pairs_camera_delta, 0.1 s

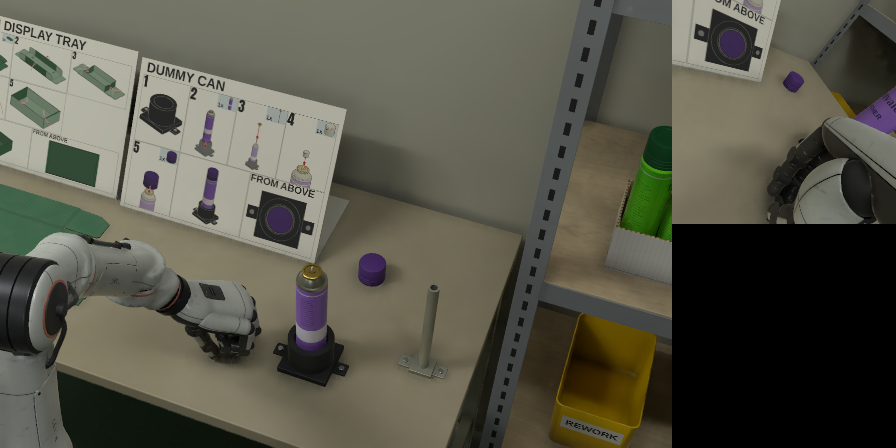R -196 211 1702, -3 72 69, 92 -25 30, 5, tips 21 52 176, 34 78 178, 9 78 178, -14 57 90, -30 56 81. Camera 1362, 3 -72 -70

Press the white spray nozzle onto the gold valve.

position x=+1 y=-13 z=-12 grip=-5 thumb thumb_x=+1 thumb_y=+9 thumb_z=-3 index index_x=-1 index_y=-5 index_z=-2 middle middle_x=+0 middle_y=-5 middle_z=-2 ring ring_x=+0 ring_y=+0 ring_z=-4 little little_x=+1 little_y=+1 little_z=-4
